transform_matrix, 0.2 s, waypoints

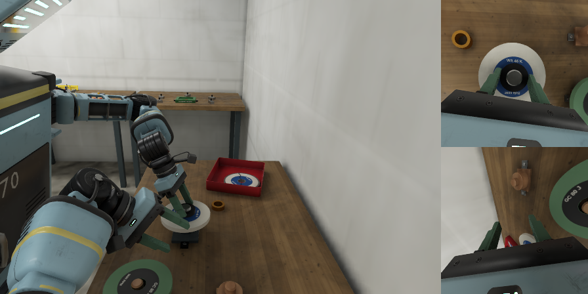R 439 -78 166, 74 19 -65, -62 -17 -76, 59. L 451 135 94, 42 -12 -90, -26 -97 0, 56. Camera 499 -568 572, 7 93 -37, 100 -6 3
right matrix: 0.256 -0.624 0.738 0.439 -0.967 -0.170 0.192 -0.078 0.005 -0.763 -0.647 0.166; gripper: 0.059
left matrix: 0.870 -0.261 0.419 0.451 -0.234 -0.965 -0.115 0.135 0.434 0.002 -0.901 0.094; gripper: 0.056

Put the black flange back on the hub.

right matrix: 0.256 -0.624 0.738 0.439 -0.967 -0.170 0.192 -0.078 0.005 -0.763 -0.646 0.166
left matrix: 0.870 -0.261 0.419 0.450 -0.234 -0.965 -0.115 0.135 0.434 0.002 -0.901 0.090; gripper: 0.046
